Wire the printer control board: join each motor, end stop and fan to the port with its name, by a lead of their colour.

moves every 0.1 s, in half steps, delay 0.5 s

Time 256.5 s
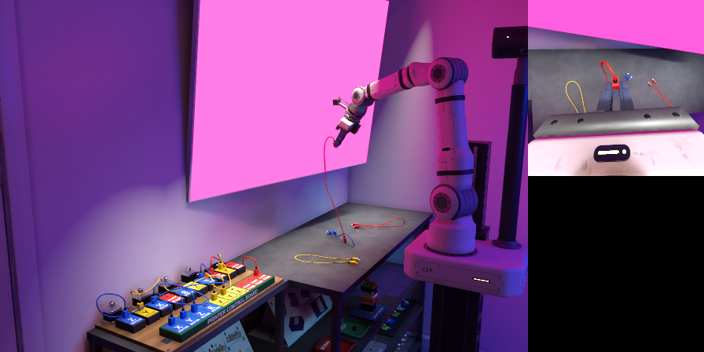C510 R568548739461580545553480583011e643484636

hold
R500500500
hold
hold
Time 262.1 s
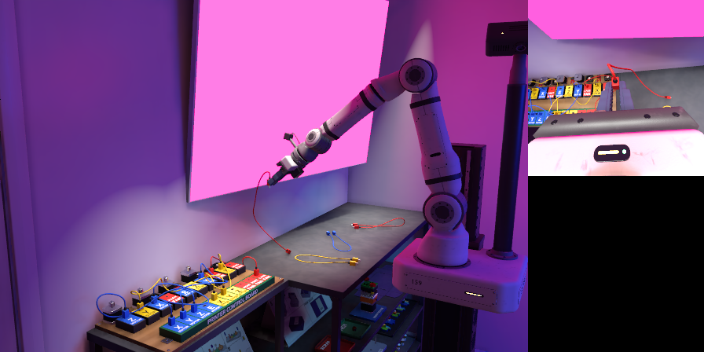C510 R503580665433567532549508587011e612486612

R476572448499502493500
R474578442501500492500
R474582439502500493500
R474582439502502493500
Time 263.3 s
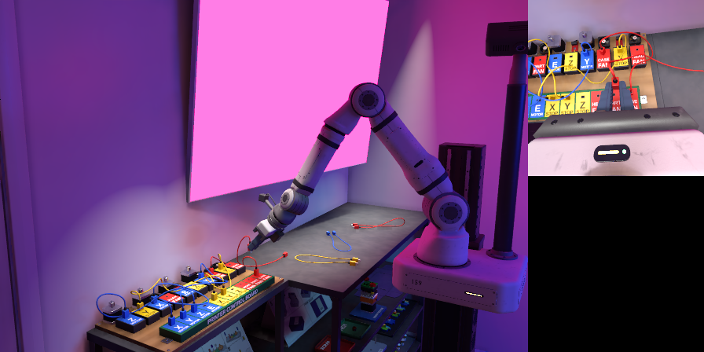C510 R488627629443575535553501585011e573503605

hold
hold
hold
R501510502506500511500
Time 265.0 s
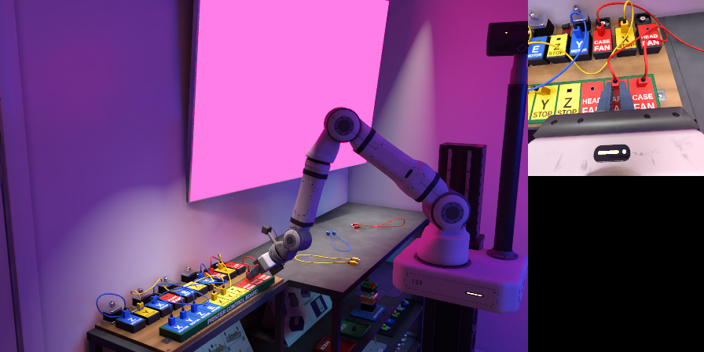C510 R487649627437567539553500585011e555521602

R500512500
R500500500
R500498500
hold
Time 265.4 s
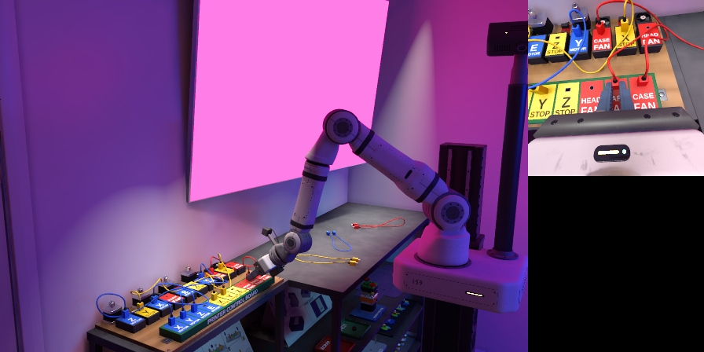C510 R487649627436566540553500585011e554523602

hold
R500498500500500500514
hold
hold
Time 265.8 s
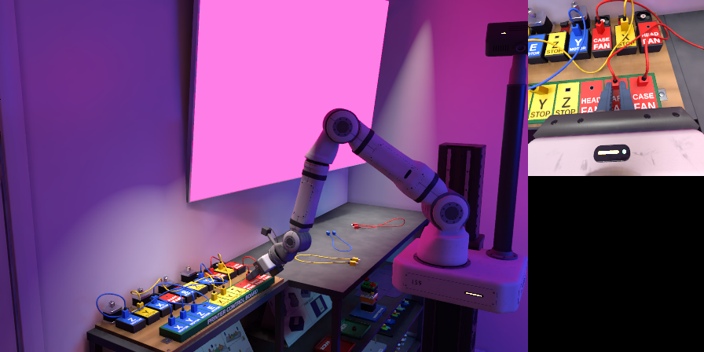C510 R487649627437567539553500585011e555522602

hold
hold
hold
hold
hold
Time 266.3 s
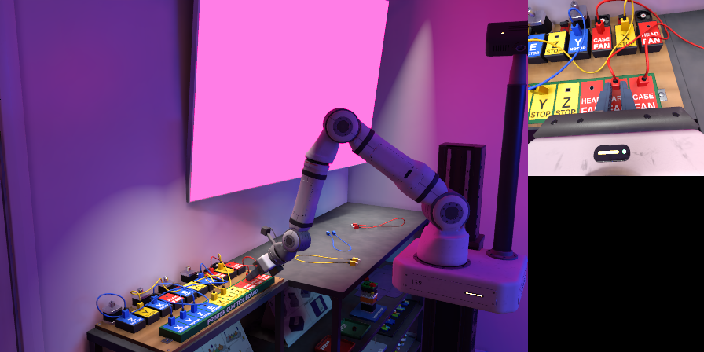C510 R487649627437567539553500585019e555522602

R515480490
R533460481
R551442477499496496500
R558438479497490493500
R550450488498486491500
R540466499497486490500
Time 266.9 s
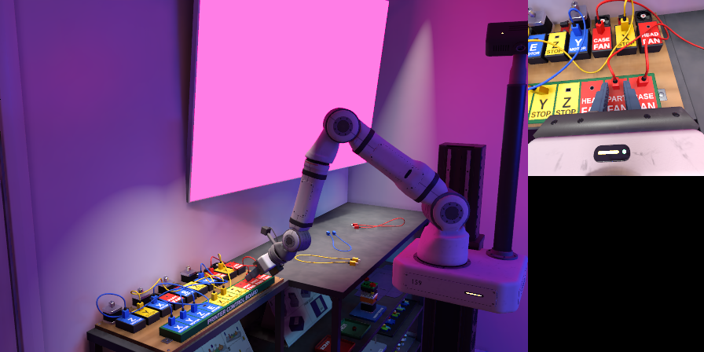C510 R487649627438568539553500585025e555521602

R537474511498480484500
R544472523497474480500
R546472535498472478500
R542476543500472477500
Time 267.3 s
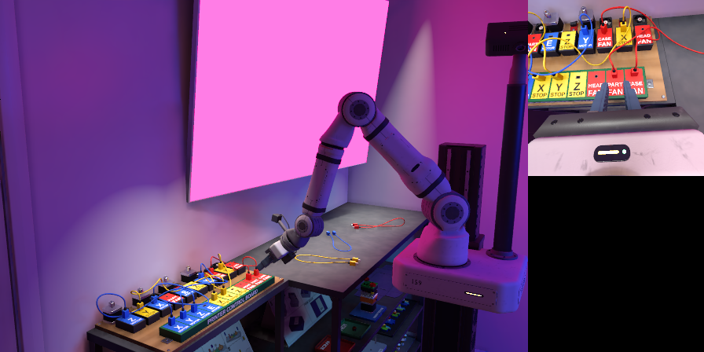C510 R499636622438571534547499588025e568507601

R538482551503474475500
R535486557506474475500
R530488560508474475500
R524492562510474474500
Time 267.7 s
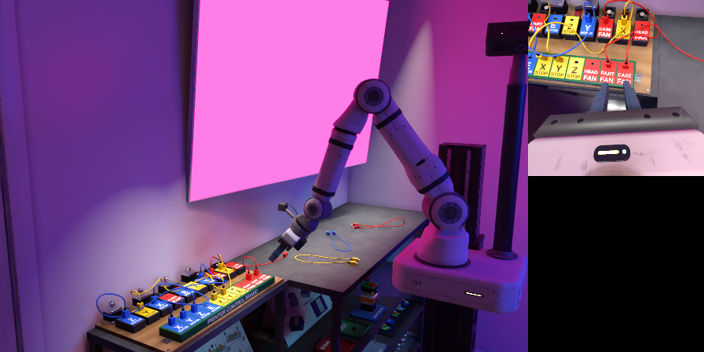C510 R507631625442578524534496594025e577501605

R523496564510476474500
R521500568512478473500
R518500567512478473500
R514500563514478473500
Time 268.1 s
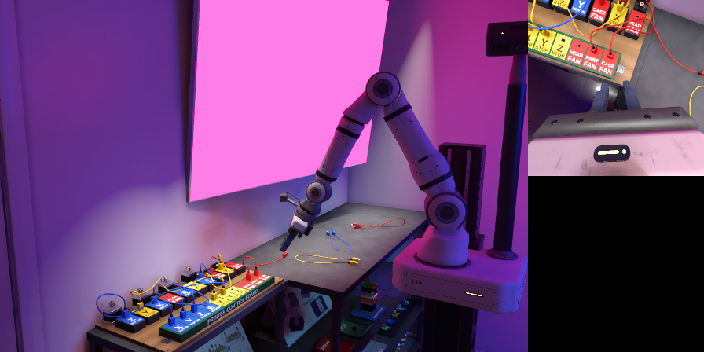C510 R515627636453587515513489599025e587495613

R512500560514478473500
R509502557514478473500
R508504555514480473500
R508504552514480473500
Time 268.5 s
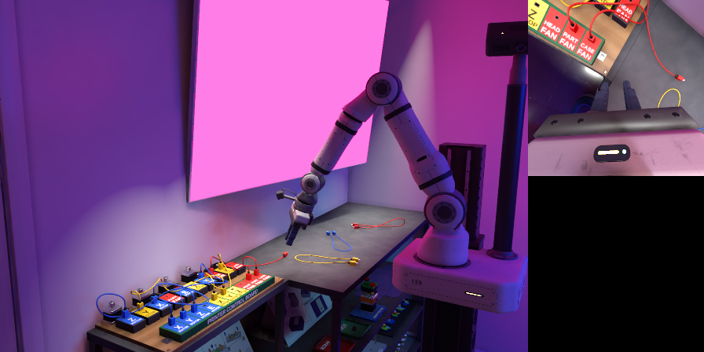C510 R520626650468594515492481598025e589495618

R507504551516480472500
R506506549516480472500
R502508547516482472500
R501508546516482472500
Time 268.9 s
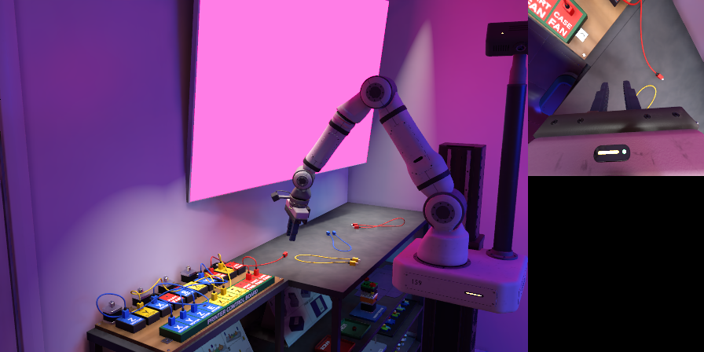C510 R523627664487597521469475592025e585499624

R499510544516482472500
R498512542516482472500
R496514539515482470500
R492516537515482470500
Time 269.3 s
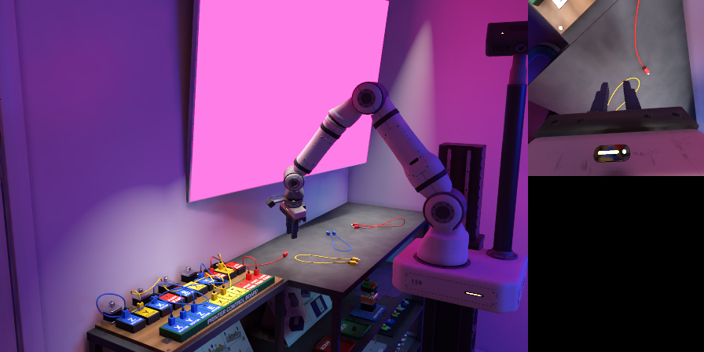C510 R524628674501595530452474584025e581502627

R489518537516484472500
R487520536519484472500
R485524535519484472500
R483526534518484471500
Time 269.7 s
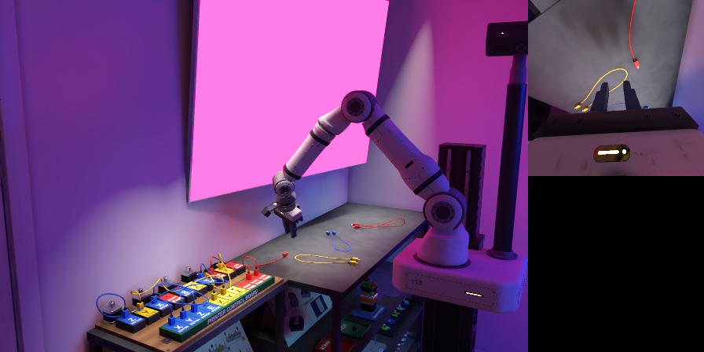C510 R524630683516589542436477574025e573509630

R483526534518484471500
R481528533519484472500
R481536533520486474500
R482546532520488474500
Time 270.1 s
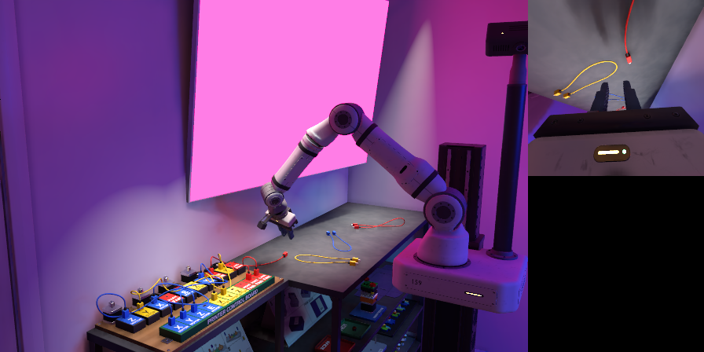C510 R521634691529579555423485562025e564519632

R489550522515492483500
R495548509507496492500
R500528503503498498500
hold
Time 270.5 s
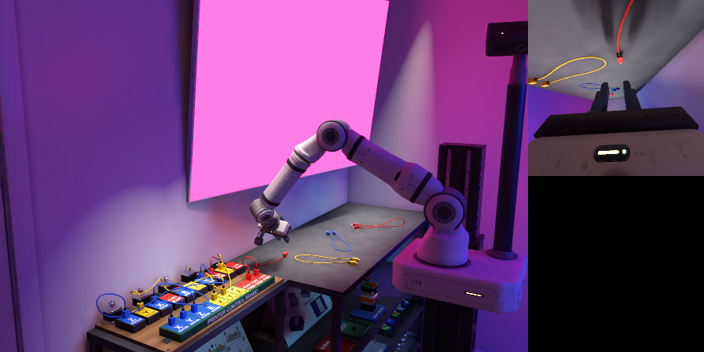C510 R518640699537564568415495552025e554532634

hold
hold
hold
hold
